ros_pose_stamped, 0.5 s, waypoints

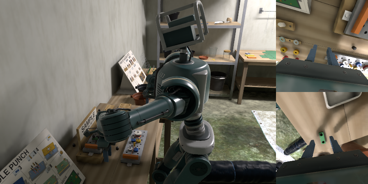R 229 -398 32, -1 -1 -100, 98 -22 -1, 50. L 357 242 86, 0 1 -100, 0 -100 -1, 33. Base. Camera 50 1036 781, 17 -90 -40, -98 -18 -2
right_pose: {position: {x: 0.2291, y: -0.3980, z: 0.0325}, orientation: {x: -0.780, y: -0.626, z: 0.007, w: 0.001}}
right_gripper: {position: 0.0500}
left_pose: {position: {x: 0.3569, y: 0.2420, z: 0.0862}, orientation: {x: -1.000, y: 0.001, z: -0.001, w: 0.003}}
left_gripper: {position: 0.0333}
base: {forward: 0.0000, left: 0.0000, turn_left: 0.000}

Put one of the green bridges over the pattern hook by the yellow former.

right_pose: {position: {x: 0.2302, y: -0.3981, z: 0.0139}, orientation: {x: -0.780, y: -0.626, z: 0.007, w: 0.001}}
right_gripper: {position: 0.0310}
left_pose: {position: {x: 0.3568, y: 0.2420, z: 0.0862}, orientation: {x: -1.000, y: 0.001, z: -0.001, w: 0.003}}
